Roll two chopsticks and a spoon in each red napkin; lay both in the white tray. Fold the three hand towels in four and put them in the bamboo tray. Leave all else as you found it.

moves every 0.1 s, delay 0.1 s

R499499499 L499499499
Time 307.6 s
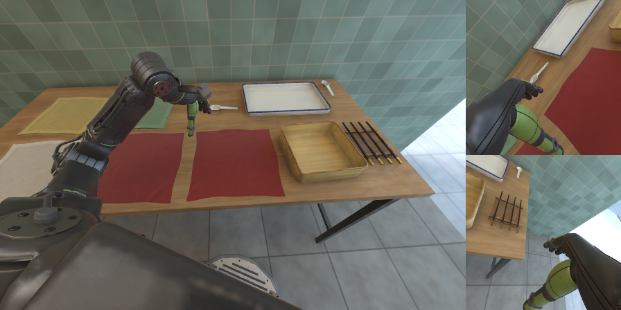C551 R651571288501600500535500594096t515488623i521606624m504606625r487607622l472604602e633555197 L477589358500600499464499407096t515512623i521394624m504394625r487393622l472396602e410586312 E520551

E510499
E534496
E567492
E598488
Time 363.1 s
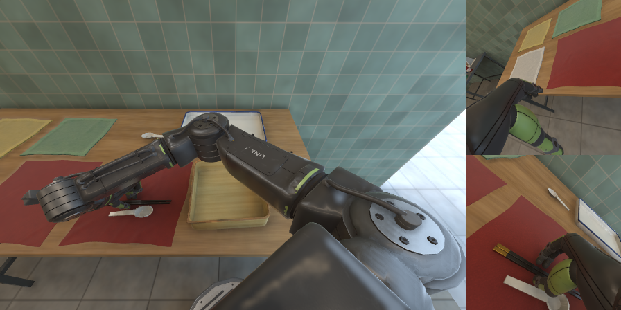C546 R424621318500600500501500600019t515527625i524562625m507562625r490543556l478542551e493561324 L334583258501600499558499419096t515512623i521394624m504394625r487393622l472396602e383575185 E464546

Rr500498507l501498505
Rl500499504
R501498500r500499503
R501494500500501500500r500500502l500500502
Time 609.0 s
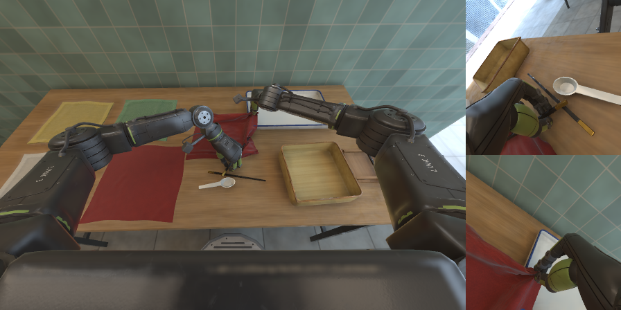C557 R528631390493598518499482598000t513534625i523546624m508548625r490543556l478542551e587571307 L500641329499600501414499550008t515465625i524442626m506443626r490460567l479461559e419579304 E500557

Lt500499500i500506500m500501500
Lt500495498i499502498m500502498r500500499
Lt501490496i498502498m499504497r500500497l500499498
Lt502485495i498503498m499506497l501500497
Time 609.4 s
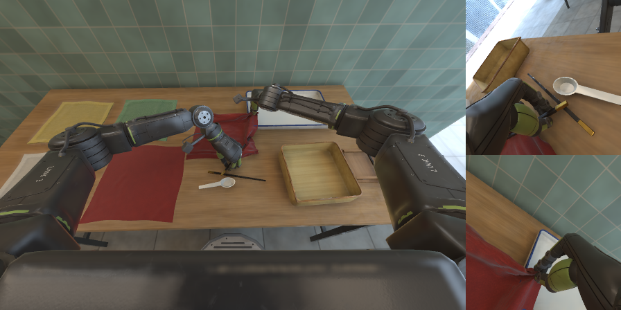C557 R528631390493598518499482598000t513534625i523546624m508548625r490543556l478542551e587571307 L500641329499600501414499550005t515465625i524446626m507445625r490460566l479461559e419579304 E500557

Lt502488496r500500497l501499497
Li499505498r500500497l501499497
Li499506498r500500497
Lt501490497r500500497l500500498
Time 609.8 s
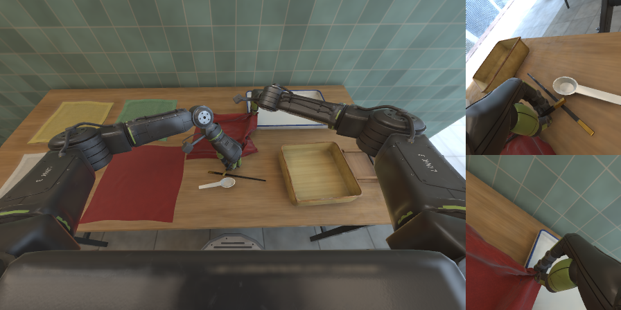C557 R528631390493598518499482598000t513534625i523546624m508548625r490543556l478542551e587571307 L500641329499600501414499551003t515463624i523445625m506445625r490460562l479460555e419579304 E500557

hold
Li499505498r500499497l500500498
hold
hold
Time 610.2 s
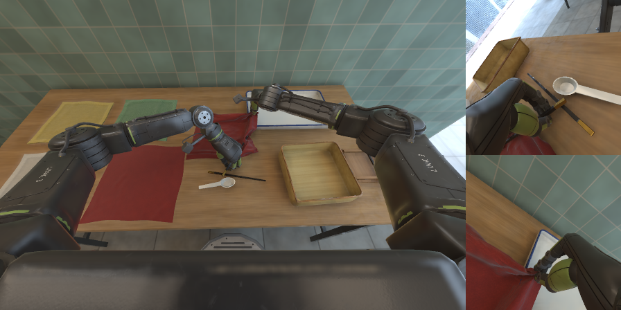C557 R528631390493598518499482598000t513534625i523546624m508548625r490543556l478542551e587571307 L500641329499600501414499551003t515463624i523446625m506445625r490459559l479460553e419579304 E500557

Lr500499498l500499499
hold
hold
Lt500489496m500505498r499499499l500499499
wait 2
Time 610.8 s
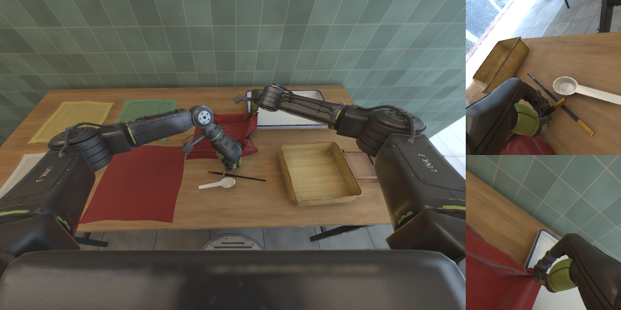C557 R528631390493598518499482598000t513534625i523546624m508548625r490543556l478542551e587571307 L500641329499600501414499551003t515463624i523446625m506445625r490458556l478458551e419579304 E500557

L500498499
L499495497
L498491495
L496491492
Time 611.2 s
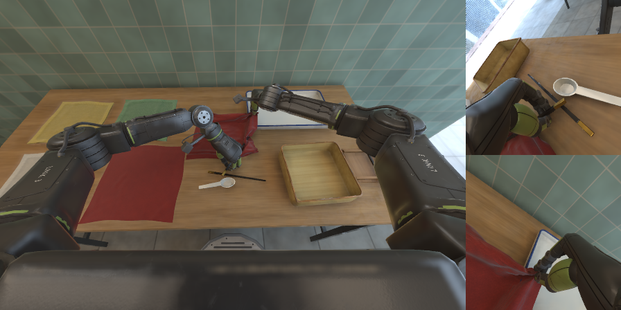C557 R528631390493598518499482598000t513534625i523546624m508548625r490543556l478542551e587571307 L500639328499600501414499551002t514463624i523446625m506445625r490458556l478458551e418579304 E500557

L495492491
L494494490
L494495489
L494496488499500500500
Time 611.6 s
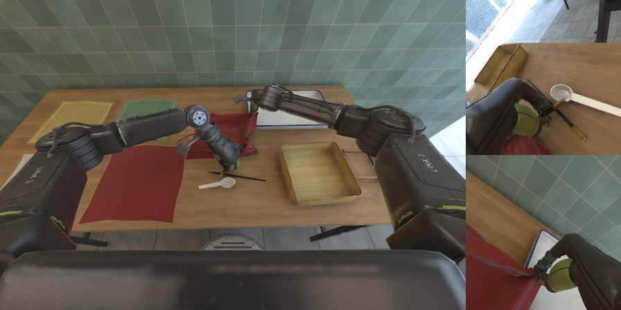C557 R528631390493598518499482598000t513534625i523546624m508548625r490543556l478542551e587571307 L497637324499600501414499550002t514463624i523446625m506445625r490458556l478458551e414578302 E500557

L494497488
L494498489
L494498489
L494498489
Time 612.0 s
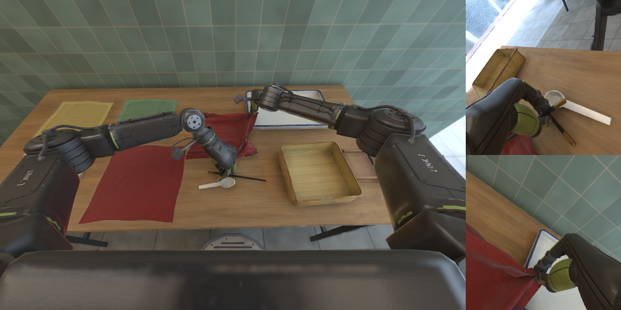C557 R528631390493598518499482598000t513534625i523546624m508548625r490543556l478542551e587571307 L495636320499600500414499550002t514462624i523446625m506445625r490458556l478458551e411578301 E500557

L494498488
L494499488
L495498489
L494498489
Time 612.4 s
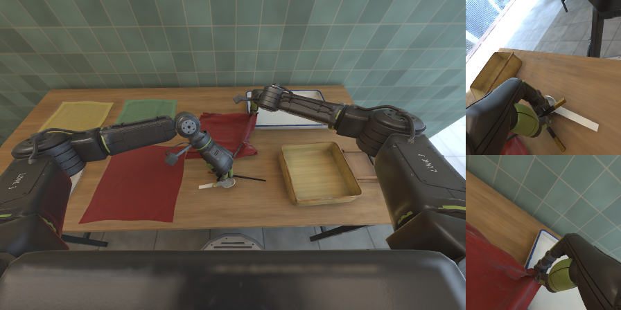C557 R528631390493598518499482598000t514534625i523546624m508548625r490543556l478542551e587571307 L492636316499600500414499550002t514462624i523445625m506445625r490458556l478458551e407577298 E500557

L494499489
L497499492
hold
L500499499t501491497r500499500
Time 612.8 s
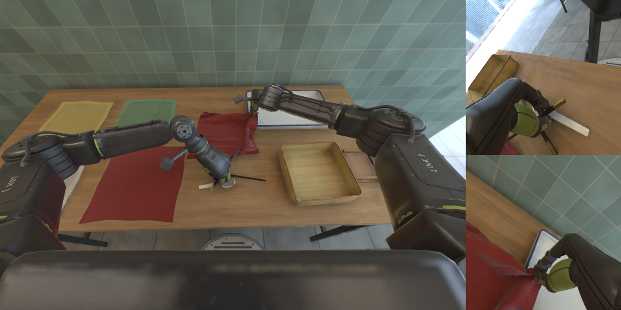C557 R528631390493598518499482598000t513534625i523546624m508548625r490543556l478542551e587571307 L491636313499600500414499550002t514462624i523446625m506445625r490458556l478458551e404577296 E500557

hold
hold
hold
L501498500500504499500
R500499499 L501496502500508499500
